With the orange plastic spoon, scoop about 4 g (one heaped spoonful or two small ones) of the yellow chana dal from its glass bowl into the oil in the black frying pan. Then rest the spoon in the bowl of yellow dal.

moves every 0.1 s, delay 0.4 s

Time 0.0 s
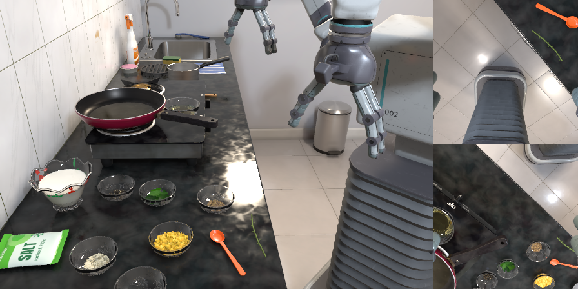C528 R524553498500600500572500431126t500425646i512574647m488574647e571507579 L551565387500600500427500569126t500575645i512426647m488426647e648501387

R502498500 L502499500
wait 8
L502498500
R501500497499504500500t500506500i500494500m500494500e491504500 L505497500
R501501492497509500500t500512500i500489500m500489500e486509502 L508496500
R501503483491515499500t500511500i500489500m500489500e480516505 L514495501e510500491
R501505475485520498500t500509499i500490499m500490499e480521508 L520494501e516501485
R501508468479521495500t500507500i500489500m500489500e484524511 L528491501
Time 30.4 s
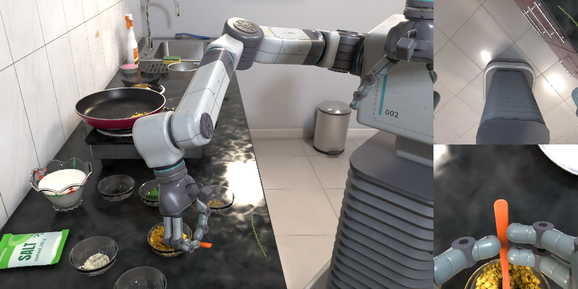C528 R492628389527594482446499416005t500487630i512509631m488508631e518550485 L578557388500600500427500569126t500575645i512426647m488426647e674498377

R501499501t500504497i500496498m500497498
R501500501t500501500i500499500m500499500
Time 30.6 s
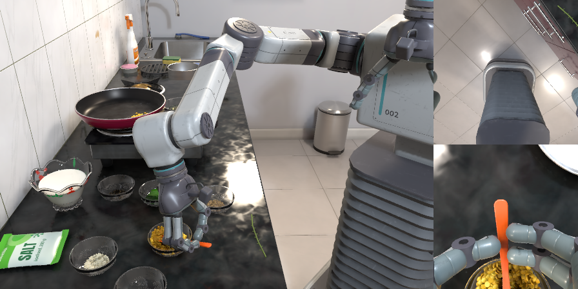C528 R492628389527594482446499416005t500487630i512509631m488508631e518550485 L578557388500600500427500569126t500575645i512426647m488426647e674498377

Rt500499500i500501500m500501500
Rt500498500i500502500m500502500
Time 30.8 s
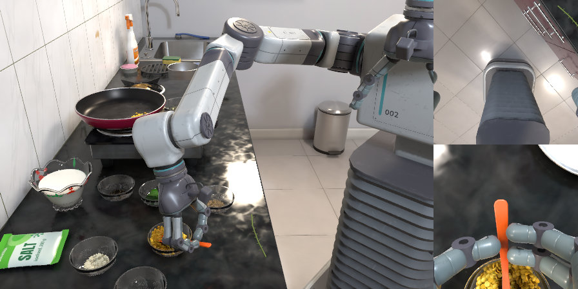C528 R492628389527594482446499416005t500487630i512509631m488508631e518550485 L578557388500600500427500569126t500575645i512426647m488426647e674498377

Rt500497500i500503500m500503500
R502498501t500495500i500507500m500507500
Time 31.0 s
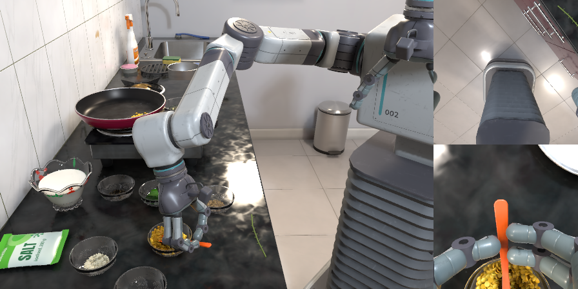C528 R492628389527594482446499416005t500487630i512509631m488508631e518550485 L578557388500600500427500569126t500575645i512426647m488426647e674498377

Rt500491500i500511500m500512500
Rt500487500i500515499m500515499
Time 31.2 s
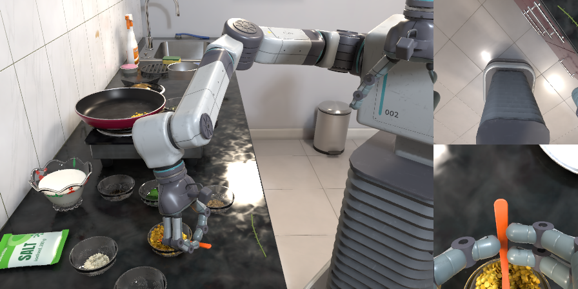C528 R492628389527594481446499416005t500486630i512509631m488509631e518550485 L578557388500600500427500569126t500575645i512426647m488426647e674498377

Rt500485501i500517500m500517500
R501497501t500485507i500517507m500518508
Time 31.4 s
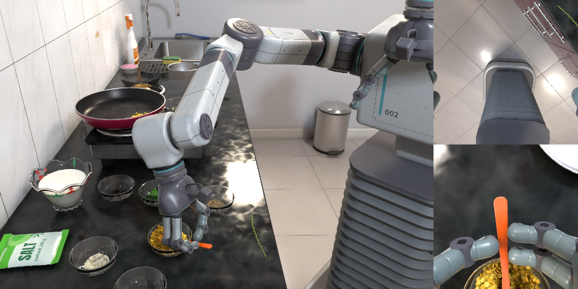C528 R492629389527594481446499416009t500484630i512511631m488511631e518550485 L577557388500600500427500569126t500575645i512426647m488426647e674498377

R500493502t500482515i500519516m500519516
R499486503t500484512i500514512m500514512
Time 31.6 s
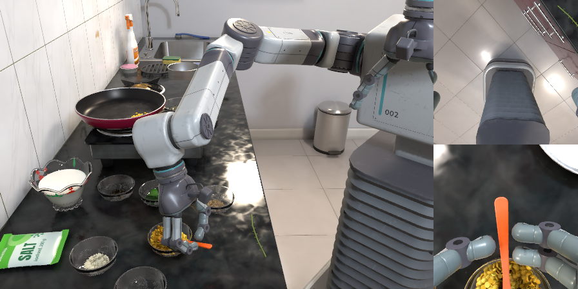C528 R492628389527594481446499416022t500479630i512518631m488518631e518550485 L578557388500600500427500569126t500575645i512426647m488426647e674498377

R499477506t500484507i500514507m500513507
R500467510t500484502i500517502m500517502e500485507
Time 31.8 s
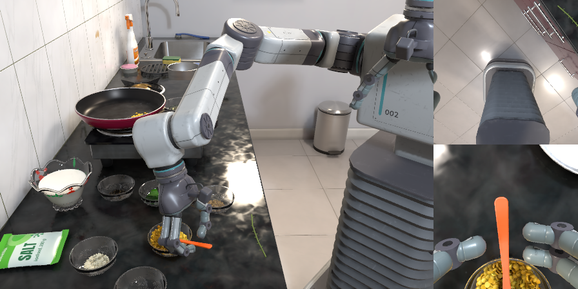C528 R492628389527594481446499416042t500469631i512528631m488528631e518550485 L578557388500600500427500569126t500575645i512426647m488426647e674498377

R505461516t500489500i500515501e498480514
R511459520501500500500t500493500i500509500m500509500e498479522
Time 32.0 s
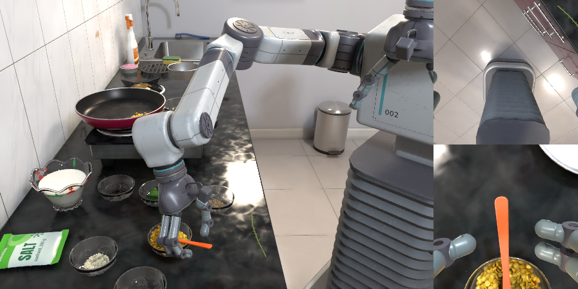C528 R492627389527594481446499416067t500457642i512541643m488542643e518549486 L577557388500600500427500569126t500575645i512426647m488426647e674498377

R518461523e497480527
R522464524e498480529 Le495503499
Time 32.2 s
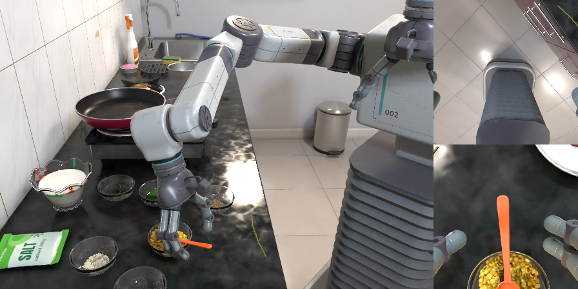C528 R491622391527594481446499416084t500448645i512549646m488549646e517545488 L577557388500600500427500569126t500575645i512426647m488426647e674498377

R523472524e499485527
R522477521e500489525
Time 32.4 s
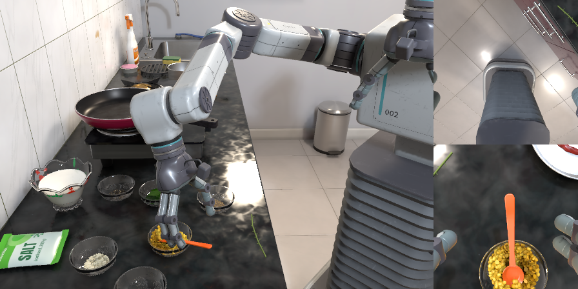C528 R493614394527594481446499416102t500440645i512559647m488559647e517540494 L578557388500600500427500569126t500575645i512426647m488426647e674498377

R518484516e500494517
R512490510e501496509
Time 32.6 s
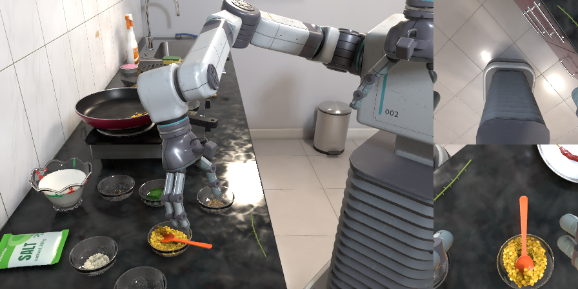C528 R497606399527595482446499416105t500438646i512560647m488560647e516536501 L578557388500600500427500569126t500575645i512426647m488426647e674498376

R506495504
hold
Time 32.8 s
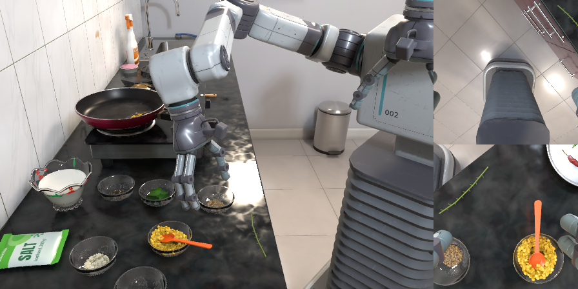C528 R501600404527595482446499416105t500438646i512560647m488560647e516533508 L577557388500600500427500569126t500575645i512426647m488426647e674498376

hold
hold
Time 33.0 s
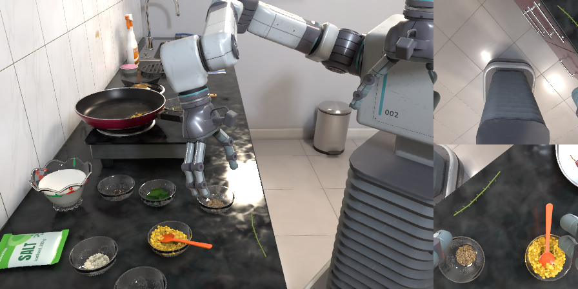C528 R504597407527595482446499416105t500438646i512560647m488560647e516532511 L578557388500600500427500569126t500575645i512426647m488426647e673498376

R502498501
hold
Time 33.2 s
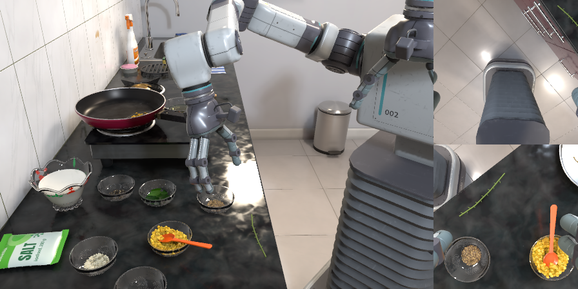C528 R505597408527595482446500416105t500438646i512560647m488560647e516531511 L577557388500600500427500569126t500575645i512426647m488426647e673498376

hold
hold
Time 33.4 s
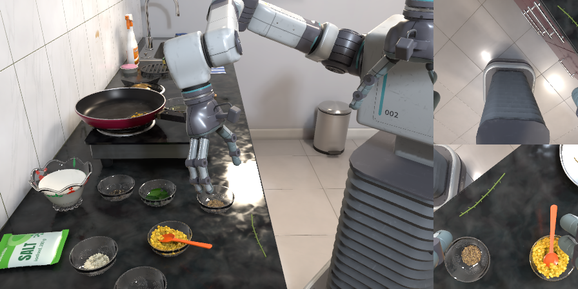C528 R505597408527595482446500416105t500438646i512560647m488560647e516531511 L577557388500600500427500569126t500575645i512426647m488426647e673498376

hold
hold
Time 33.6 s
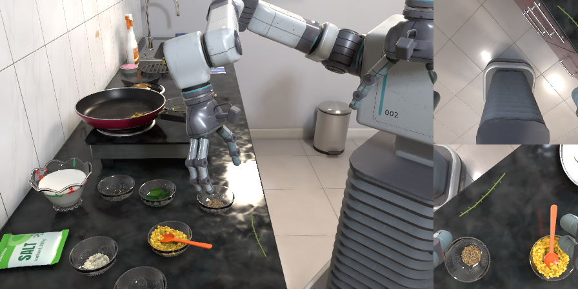C528 R505597408527595482446500416105t500438646i512560647m488560647e516531511 L577557388500600500427500569126t500575645i512426647m488426647e673498376

hold
hold
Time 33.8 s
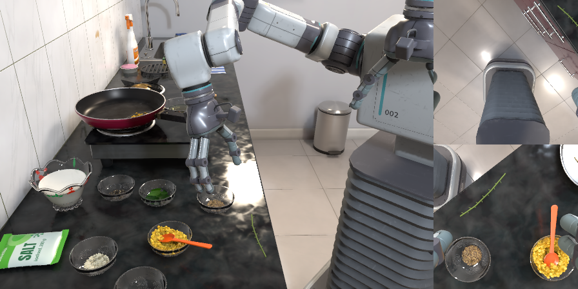C528 R505597408527595482446500416105t500438646i512560647m488560647e516531511 L577557388500600500427500569126t500575645i512426647m488426647e673498376

hold
hold
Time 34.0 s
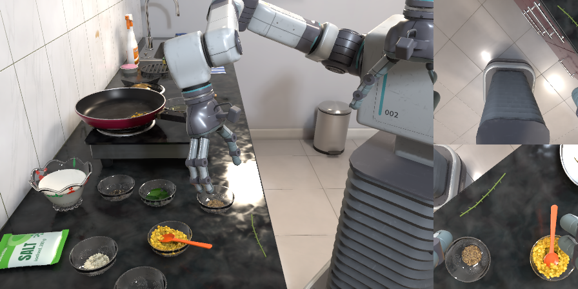C528 R505597408527595482446500416105t500438646i512560647m488560647e516531511 L577557388500600500427500569126t500575645i512426647m488426647e673498376

hold
hold
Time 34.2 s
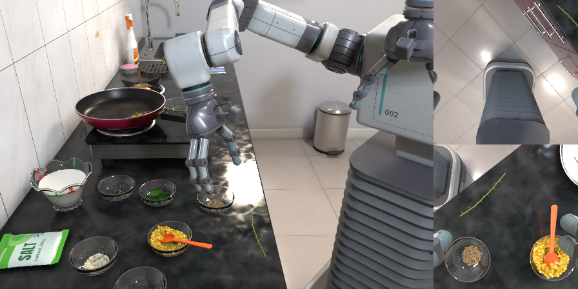C528 R505597408527595482446500416105t500438646i512560647m488560647e516531511 L577557388500600500427500569126t500575645i512426647m488426647e673498376

hold
hold
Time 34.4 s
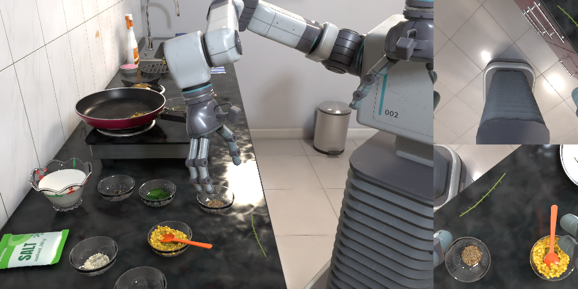C528 R505597408527595482446500416105t500438646i512560647m488560647e516531511 L577557388500600500427500569126t500575645i512426647m488426647e673498376

hold
hold
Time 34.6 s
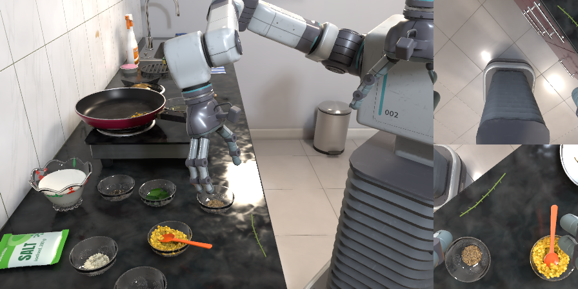C528 R505597408527595482446500416105t500438646i512560647m488560647e516531511 L577557388500600500427500569126t500575645i512426647m488426647e673498376

hold
hold
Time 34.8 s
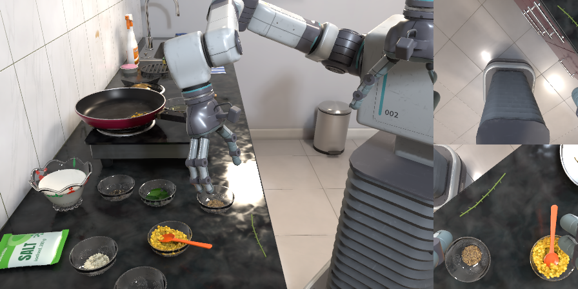C528 R505597408527595482446500416105t500438646i512560647m488560647e516531511 L577557388500600500427500569126t500575645i512426647m488426647e673498376

done
